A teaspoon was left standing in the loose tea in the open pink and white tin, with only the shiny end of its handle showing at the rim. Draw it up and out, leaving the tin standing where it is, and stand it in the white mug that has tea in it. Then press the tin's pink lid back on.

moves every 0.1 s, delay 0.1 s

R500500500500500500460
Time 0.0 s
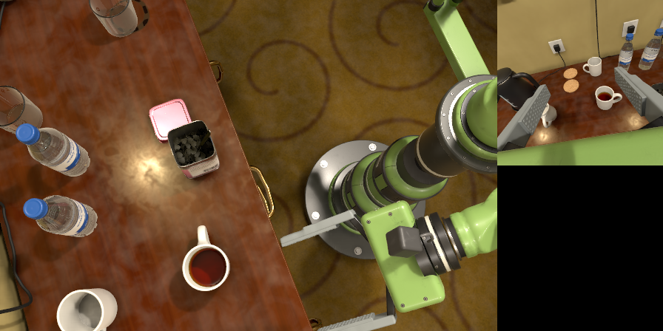C578 R514647244413538469465496594104

R499503502501500499460
R499507506503501497460
R497515512506502495500
R496523519509502492500
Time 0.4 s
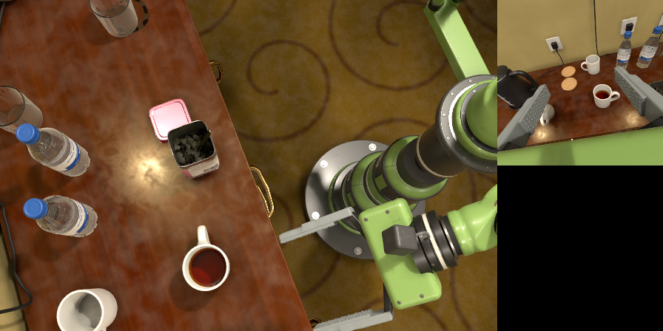C578 R514649246414541471466494594104

R494531525511503489500
R494534528513504487500
R495536529513504486460
R497537529512503485460
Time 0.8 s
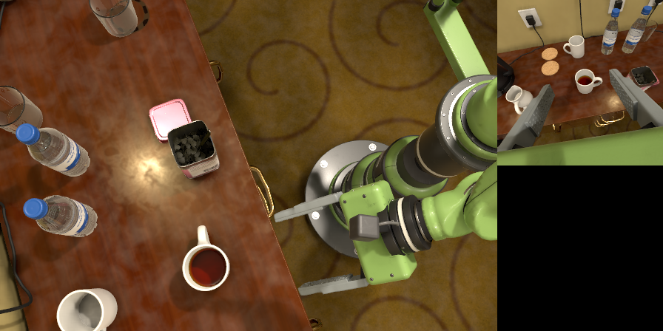C578 R511661256420558483469484594081

R500537529510502484460
R502537528508501482472
R504537527506500482500
R505536525503499482500
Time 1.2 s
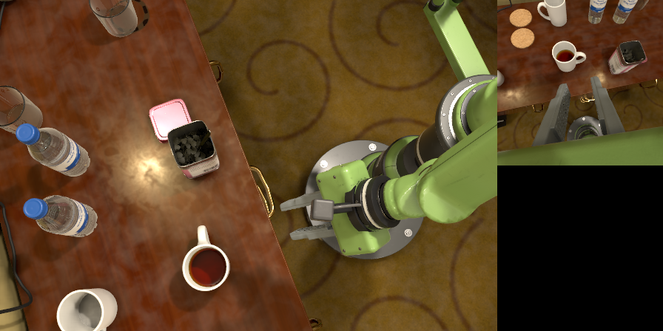C578 R511677268437577494466479592032

R504531520501498484500
R502523514499499488500
R502517510498499490500
R502515509497499491500
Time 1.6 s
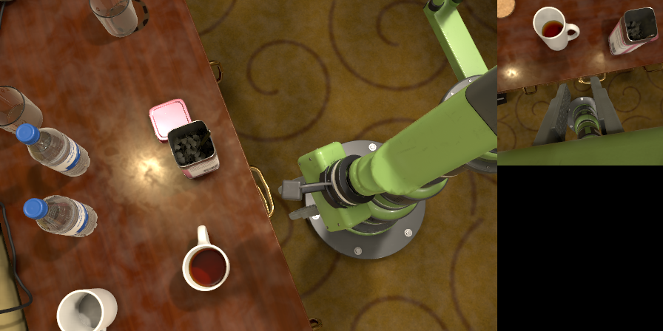C578 R513688275454588493460486591032

R499516510495498492500
R489517514489498494500
R480516518485498498500
R473510522485500505500
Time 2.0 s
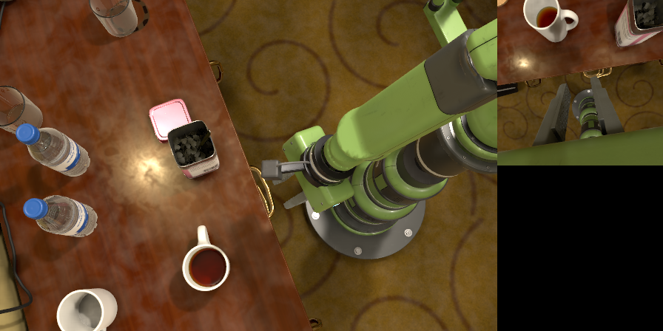C578 R510695280464592482457501590032

R468504525488501511500
R465499531492503514500
R465496538496504516500
R466495542498505517500
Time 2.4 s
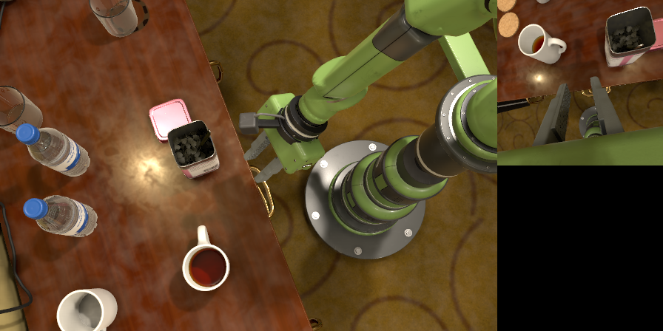C578 R497697291451581469458509590032

R470495542500506516500
R477495534501505513500
R484496524502504509500
R491498513501502505500
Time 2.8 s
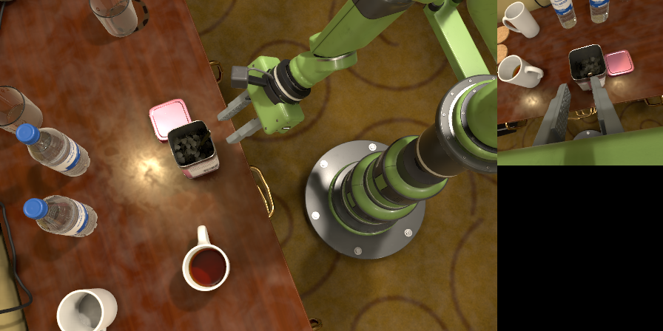C578 R486695307433569473463501593032

hold
hold
hold
hold
R498503498
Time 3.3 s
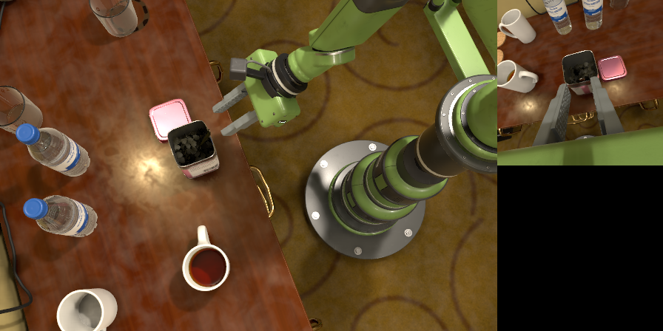C578 R485695309431567474464500593032

R494508497
R489513496
R486516496500500499500
R487516496
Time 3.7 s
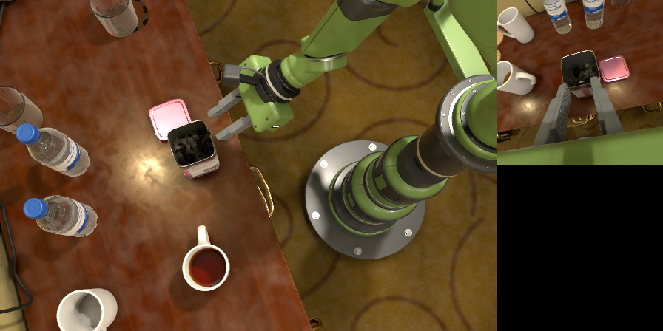C578 R481698308431567474464500593032

R489514496
R491512496
R492509497
R496505498
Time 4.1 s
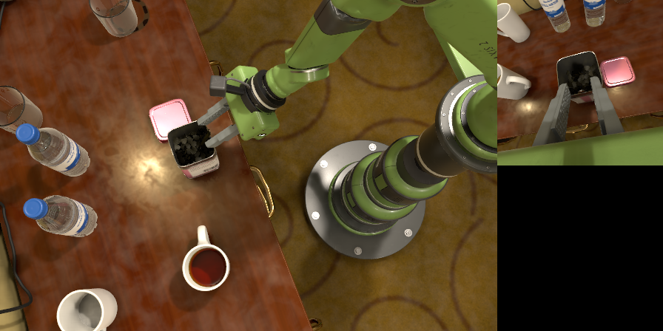C578 R477704306431568474465500593032

hold
hold
R500500500500500500468
hold
hold
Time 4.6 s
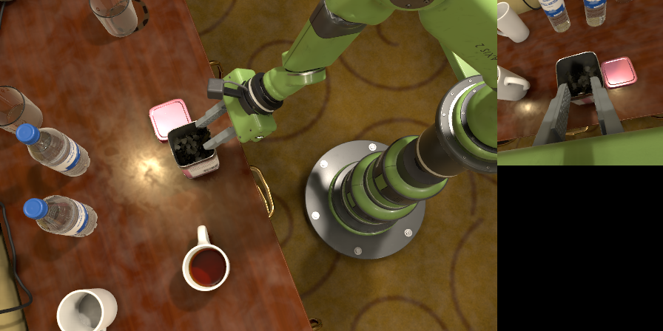C578 R476705306431568474464500593032

hold
hold
hold
hold
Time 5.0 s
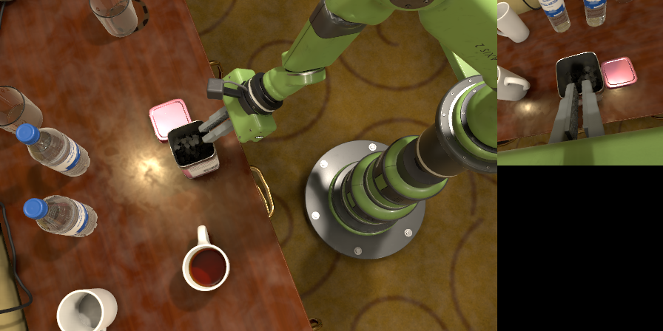C578 R476705306431568474464500593009

hold
hold
hold
hold
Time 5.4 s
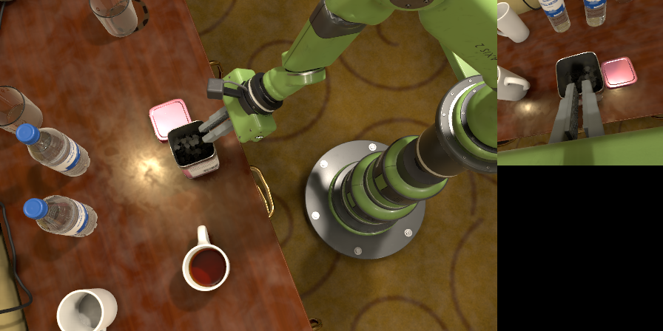C578 R476705306431568474464500593009

hold
hold
hold
hold
R502494501
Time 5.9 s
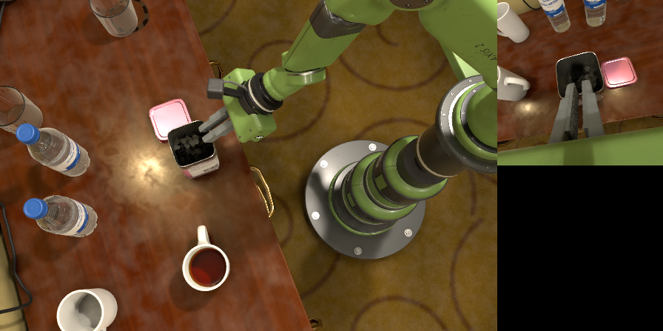C578 R476705306431568474464500593009

R503486502
R505477503
R505470503500500501500
R504464502
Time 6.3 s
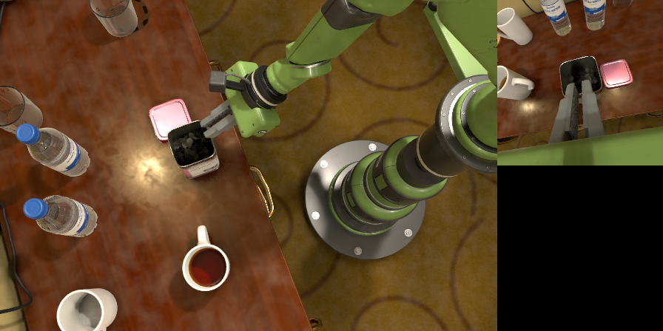C578 R478698307431568474464500593009

R503460501
R501454501
R500451498
R500456486500496501500
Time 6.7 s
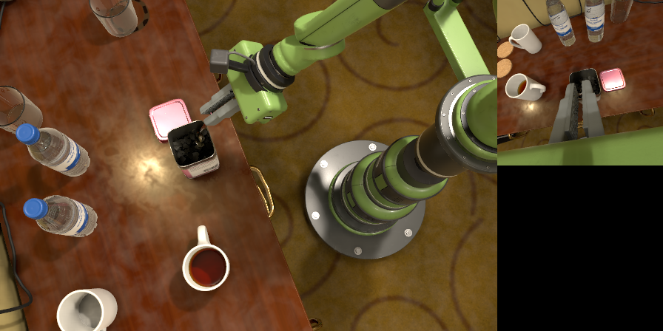C578 R479681307431567474464500593009

R502469471499492501500
R503486457499489501500
R504500448499487501500
R505507443499485502500
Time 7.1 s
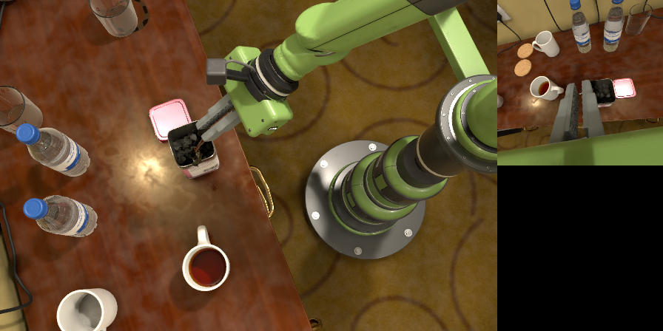C578 R480670294434567466454500589009

R506508442498484502500
R506508443498484501500
R505507445499485501500
R504508451499488501500
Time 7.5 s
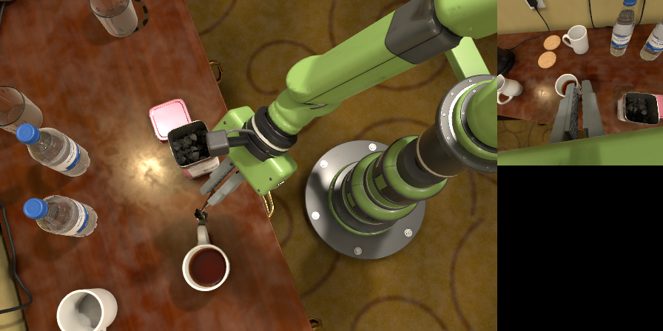C578 R482673270442565451436500577009

R504510461499491501500
R503510474499495501500
R502509484
R501506492
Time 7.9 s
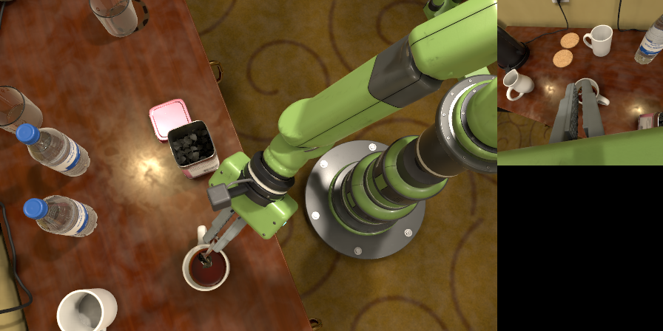C578 R483677255446563444428500569009

hold
hold
R500500501
hold
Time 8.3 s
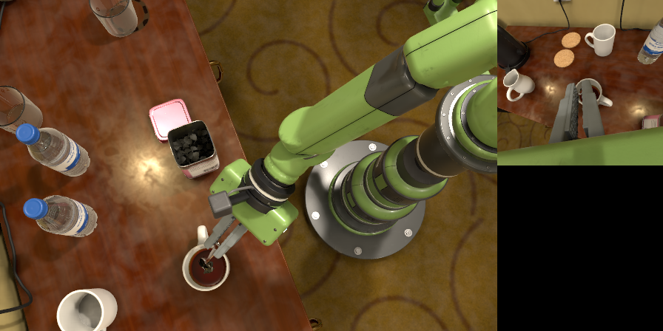C578 R484678254446563444428500569009

hold
hold
hold
hold
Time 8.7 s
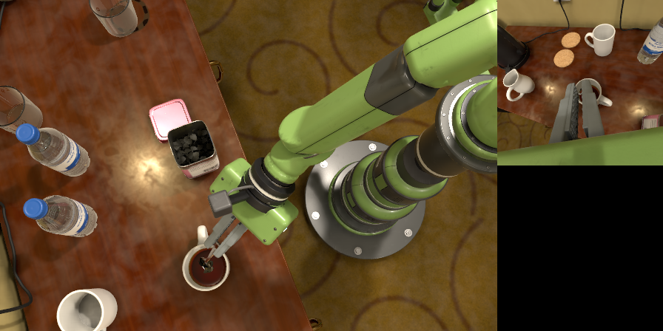C578 R484678254446563444428500569008

hold
hold
R500507500
R500516500
R500528500500499500500
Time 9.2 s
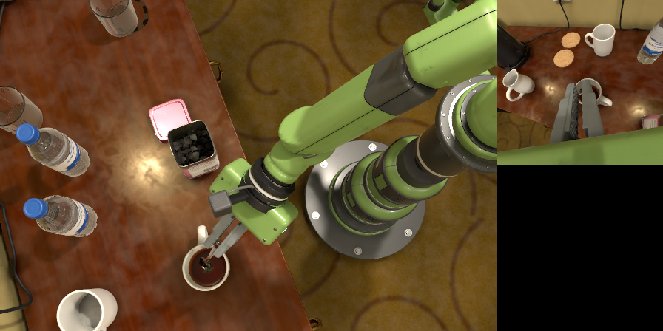C578 R484679254446563444428500569008

R500535499
R500539500
R500537500
R500529500
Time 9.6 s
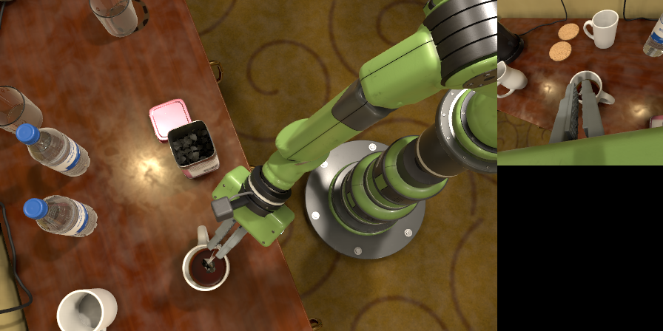C578 R484693254447563443427500568008

R500522500
R500516500
R501512500
R501507500
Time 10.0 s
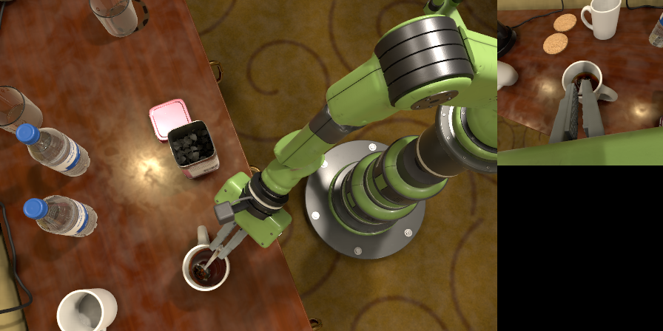C578 R483703254447563444427500569009

hold
hold
hold
hold
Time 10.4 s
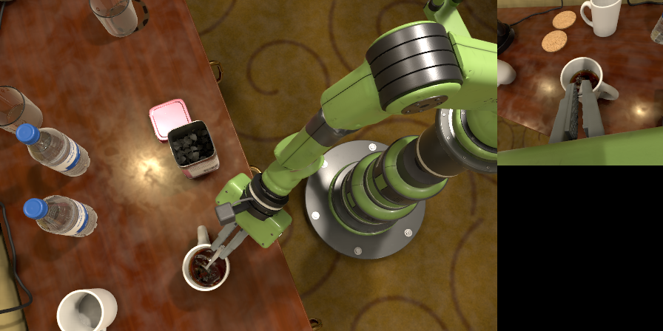C578 R484705254447563444427500568009

R500500500500500500523
hold
hold
hold
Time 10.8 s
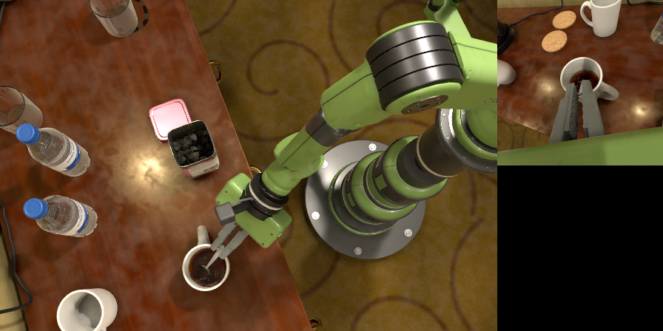C578 R484705254447563444427500569012

hold
hold
hold
hold
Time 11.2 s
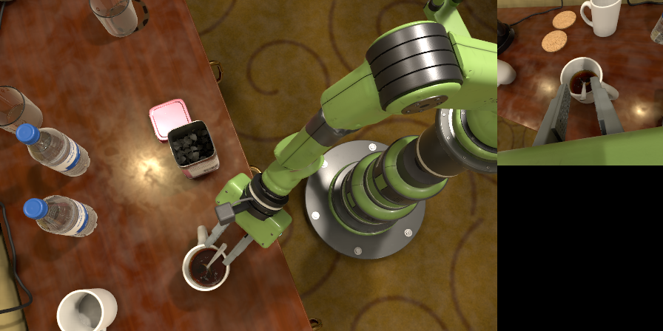C578 R484705254447563444427500568032

hold
R500493500
R499485500
R498474503
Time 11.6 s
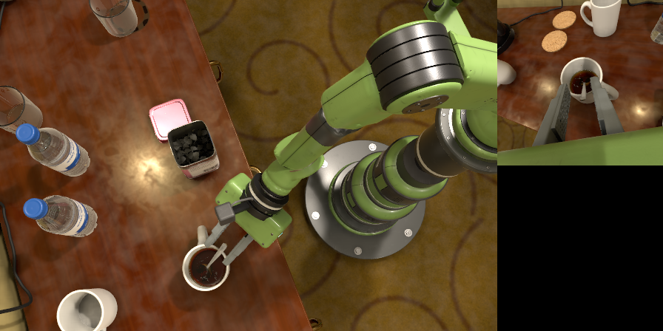C578 R484704254447563444427500569032

R497468510
R491475526500504501500
R485488541499508501500
R482498550499510502500
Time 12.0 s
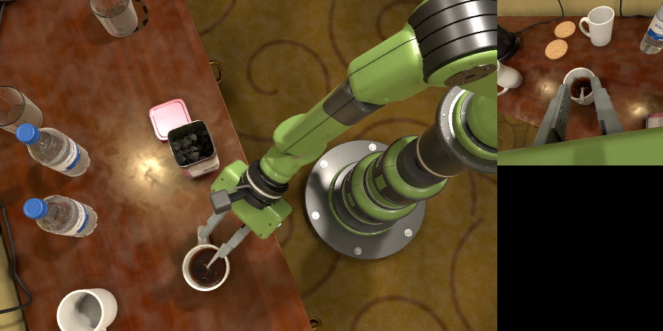C578 R482693259445563445429500570032

R481503553499510502500
R481505554499510502500
R481505555498510502500
R481504554499510502500
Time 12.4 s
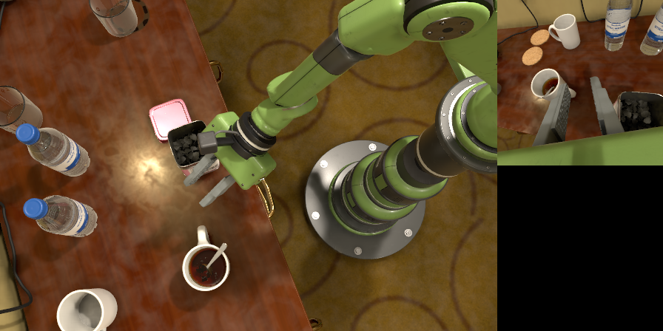C578 R474693281437561452439499579032

R481504555499510502500
R481504554499509502500
R482505555499510503500
R482507554499511503500
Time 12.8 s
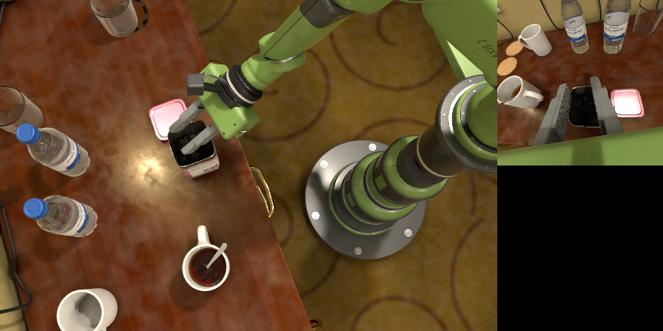C578 R466695303429558459450500587032

R482511552499511502500
R485523542499508501500
R490536530500505501500
R495543516
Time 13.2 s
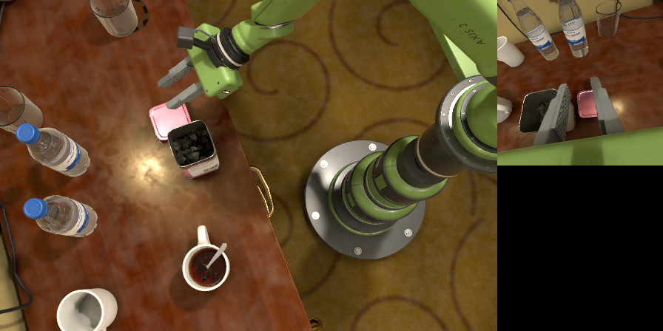C578 R459700324423555468462500593032

R499542506
R500533501
R500522500
R500510500
